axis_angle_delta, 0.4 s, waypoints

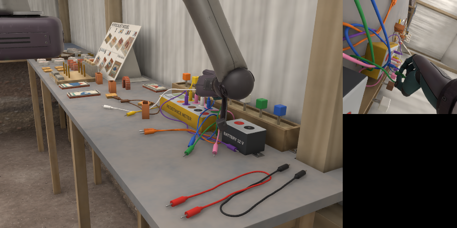R 589 -24 104, 76 55 -34, -57 82 2, 0, tips 19 36 106, 19 56 108, 6 45 63, -10 43 56, -22 42 51. Base. Camera 28 -824 352, 43 85 -31, 89 -45 1

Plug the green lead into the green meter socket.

position: 0.0 0.1 -1.4; rotation: 0.55 -0.71 -0.44 0.8; thumb: 0.0 0.9 -0.4; index: 0.2 -1.0 -0.6; middle: 0.0 0.0 0.0; ring: -0.1 0.1 -0.1; little: 0.0 0.0 -0.1
base: 0.0 0.0 0.0
